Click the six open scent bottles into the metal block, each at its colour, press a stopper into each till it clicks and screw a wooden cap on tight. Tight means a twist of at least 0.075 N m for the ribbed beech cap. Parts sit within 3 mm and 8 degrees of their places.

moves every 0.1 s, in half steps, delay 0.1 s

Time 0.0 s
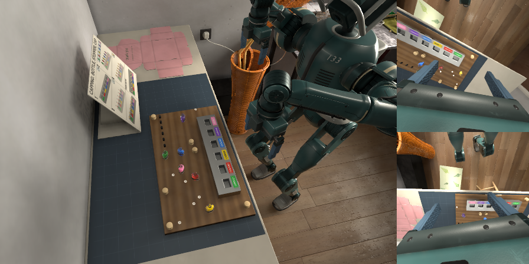C551 R548647464500600501545501411110e538606537 L543654363500600500545500411110e616611352

hold
B503502498
B510507493
B521514485
B532520478
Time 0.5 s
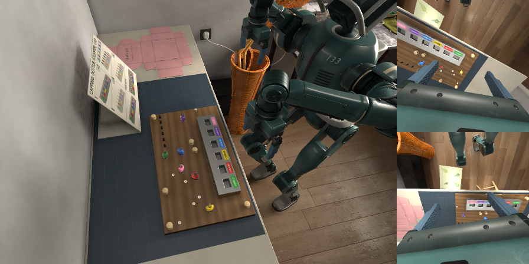C551 R548647464500600500545501411110e537606536 L541654363500600500545500411110e614611350

B540526472
B547530468
B551533465
B553533463
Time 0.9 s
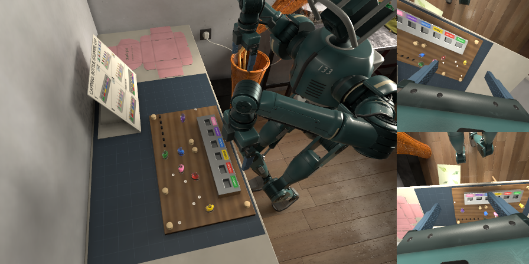C551 R538647455500600500538501407110e533606528 L524654354500600500538500407110e596611336

B553533463
B550531465
B545528469
B537524474
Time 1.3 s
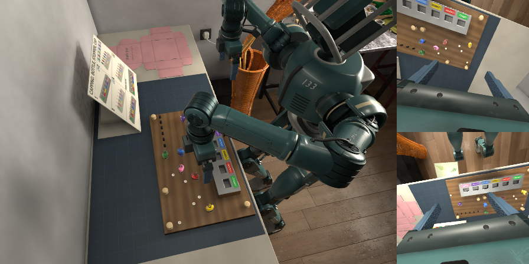C551 R521647442500600501527501404110e526606517 L496654344501600500527500404110e569611319

B528518481
B518512488
B508505494
hold
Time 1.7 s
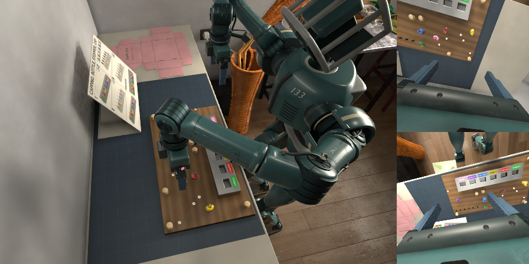C551 R513647436500600501522501402110e522606510 L483654340501600500522500402110e552611311

hold
hold
hold
hold
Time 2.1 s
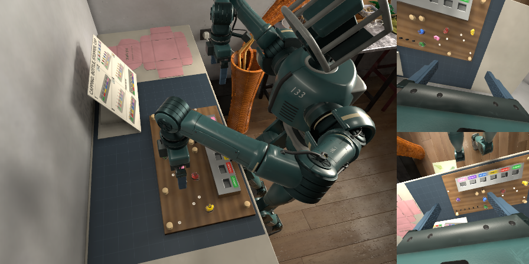C551 R514647437500600501522501402110e522606510 L483654341501600500522500402110e552611311

hold
hold
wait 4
R492510488500512500460 L500516498500500500460
R485524474500526500460 L503536495500500500460
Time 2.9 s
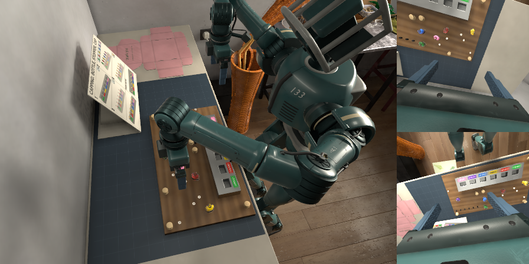C551 R514647437500600501521501402110e522606510 L483654341500600500522500402110e551611311

R473546454500548500460 L502560490500500498460
R462564437498568500460 L502576488500500498460
R456576426498580500460e469492431 L503588486500500500460
R453582419500584500460e469494420 L503592486500500502460
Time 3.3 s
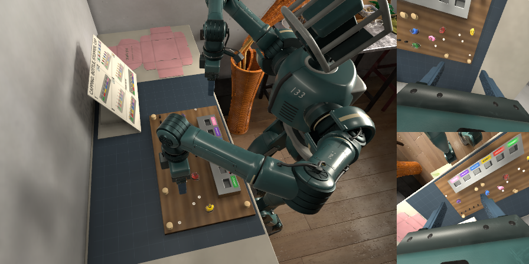C551 R507658426500600500483500402075e517605503 L484667339501600500522500402078e552616307

R453582417500586500467e469500412 L503592484500500500465
R451582419498586500500 L503592486
R451582419498588502500 L503594486
R453582419500586502500 L505592487e500530490
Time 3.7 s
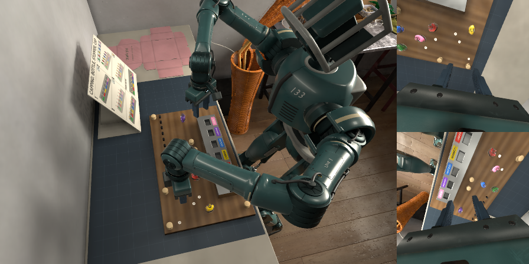C551 R497675410500600501429501430039e511605485 L485687336501600500522500402042e552624303

R453582419500586500500 L505580487e500528492
R451582419498586500500 L502564490e499526494
R451584419498588502500 L501542494
R453580419500586502500 L500522498
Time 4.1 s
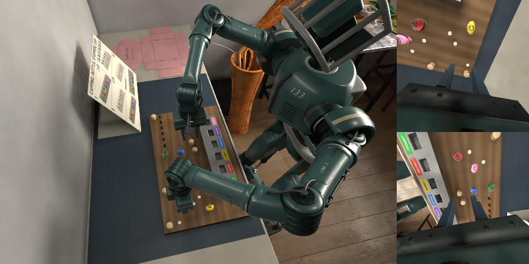C551 R488692393500600501401500484038e506612465 L485703334501600500522500402038e551630302

R457572428500576500500 L500506498
R465560440498562500500 L500502500
R477538463498540502500
R489518482500522502500
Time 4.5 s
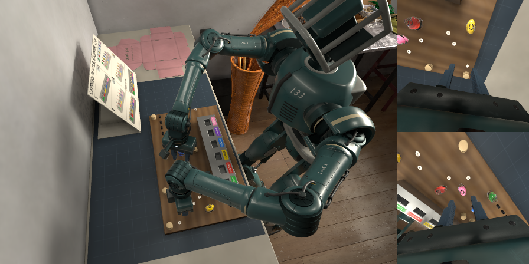C551 R480706380500600500406500533038e506624446 L485704333501600500522500402038e551632301

R495506493
hold
hold
hold
hold
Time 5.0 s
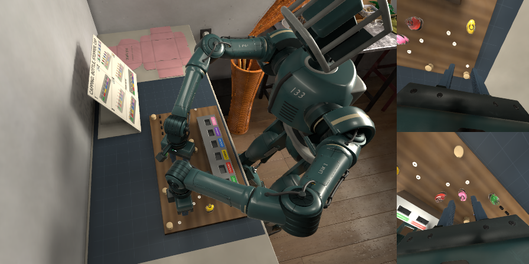C551 R479707378499600501408499539038e506626443 L486704333501600500522500402038e551632302

L502500492
R500502500500496500500 L504500482
R502522500500478500500 L506500471
R504542503500462500500 L507498465
R504546503502470500500 L506500473
